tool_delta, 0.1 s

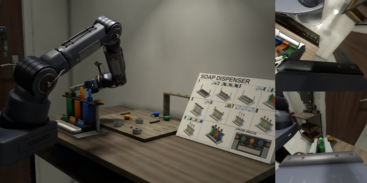R -302 233 1509, -96 26 8, 8 0 100, 21. L -641 68 1445, 0 100 0, -93 0 37, 110. Base. Camera 1192, 0 16 99, 100 0 0

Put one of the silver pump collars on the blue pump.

R499500497 L500500500500500500500 B500500500
